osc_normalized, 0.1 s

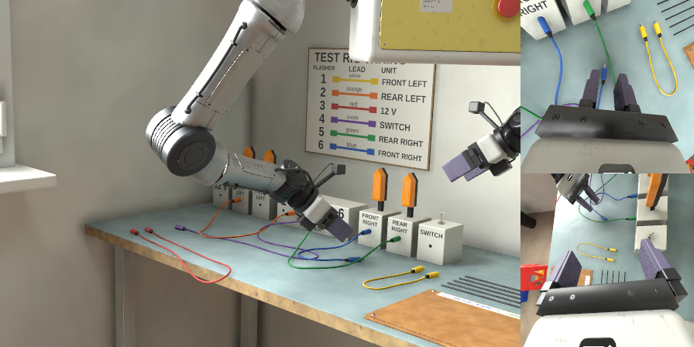R 240 -119 227, 41 68 -61, 80 -59 -12, 94. L 321 110 75, 9 -76 -65, -99 -11 0, 27. Base. Camera -1182 351 456, 99 -4 -17, -3 -100 2

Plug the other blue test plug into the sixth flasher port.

[0.000, 0.000, 0.000, 0.000, 0.000, 0.000, -1.00, 0.001, -0.033, -0.078, -0.085, -0.011, 0.018, 0.56, 0.000, 0.000, 0.000]
